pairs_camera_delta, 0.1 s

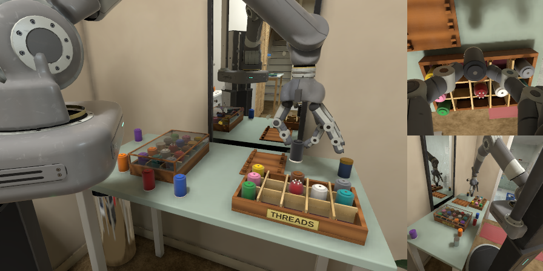R 276 12 662, 5 95 30, 85 12 -51, 31, tips 0 -28 175, 30 105 172, 0 26 178, -30 104 171. Base. Camera 375, -1 -95 -32

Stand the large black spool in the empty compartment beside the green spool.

position x=-27 y=+9 z=-32 rotation rx=+0.1 ry=+7.6 rz=+2.6 grip=-15 thumb thumb_x=+0 thumb_y=+12 thumb_z=-3 index index_x=+0 index_y=-4 index_z=+2 middle middle_x=+0 middle_y=-19 middle_z=-6 ring ring_x=+0 ring_y=-8 ring_z=+4 | base forward=+0 left=+0 turn_left=+0.0
